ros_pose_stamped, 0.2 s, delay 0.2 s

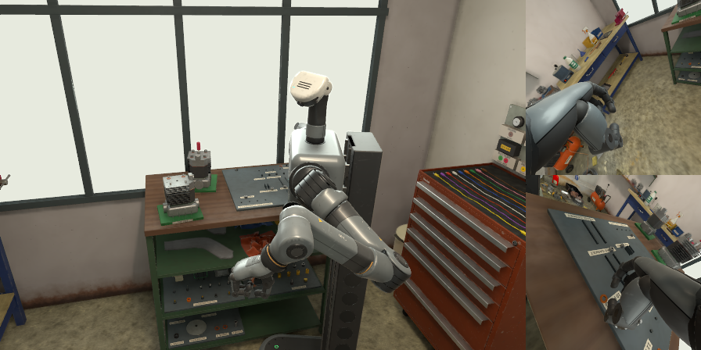R 69 -740 41, 0 -1 -100, 69 72 0, 10, tips 17 28 108, 26 64 109, 6 44 74, -13 40 67. L 220 510 284, 0 0 -100, -98 19 0, 10, tips 18 -28 107, 26 -65 109, 6 -44 75, -13 -40 67. Camera 156 1247 957, 5 -90 -43, -100 -6 2
right_pose: {position: {x: 0.0687, y: -0.7399, z: 0.0406}, orientation: {x: 0.374, y: 0.928, z: -0.003, w: 0.000}}
right_gripper: {position: 0.0097}
right_thumb: {thumb_x: 0.0171, thumb_y: 0.0280, thumb_z: 0.1078}
right_index: {index_x: 0.0255, index_y: 0.0644, index_z: 0.1092}
right_middle: {middle_x: 0.0056, middle_y: 0.0440, middle_z: 0.0745}
right_ring: {ring_x: -0.0131, ring_y: 0.0404, ring_z: 0.0666}
left_pose: {position: {x: 0.2202, y: 0.5095, z: 0.2844}, orientation: {x: 0.635, y: -0.773, z: 0.001, w: 0.001}}
left_gripper: {position: 0.0101}
left_thumb: {thumb_x: 0.0176, thumb_y: -0.0278, thumb_z: 0.1074}
left_index: {index_x: 0.0256, index_y: -0.0650, index_z: 0.1090}
left_middle: {middle_x: 0.0056, middle_y: -0.0438, middle_z: 0.0746}
left_ring: {ring_x: -0.0131, ring_y: -0.0403, ring_z: 0.0667}

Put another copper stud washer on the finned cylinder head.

right_pose: {position: {x: 0.0666, y: -0.7415, z: 0.0376}, orientation: {x: 0.373, y: 0.928, z: -0.007, w: -0.002}}
right_gripper: {position: 0.0098}
right_thumb: {thumb_x: 0.0171, thumb_y: 0.0281, thumb_z: 0.1078}
right_index: {index_x: 0.0250, index_y: 0.0645, index_z: 0.1091}
right_middle: {middle_x: 0.0056, middle_y: 0.0439, middle_z: 0.0742}
right_ring: {ring_x: -0.0132, ring_y: 0.0406, ring_z: 0.0658}
left_pose: {position: {x: 0.2203, y: 0.5100, z: 0.2842}, orientation: {x: 0.635, y: -0.772, z: 0.001, w: 0.001}}
left_gripper: {position: 0.0103}
left_thumb: {thumb_x: 0.0176, thumb_y: -0.0276, thumb_z: 0.1075}
left_index: {index_x: 0.0254, index_y: -0.0651, index_z: 0.1087}
left_middle: {middle_x: 0.0056, middle_y: -0.0439, middle_z: 0.0742}
left_ring: {ring_x: -0.0131, ring_y: -0.0402, ring_z: 0.0668}
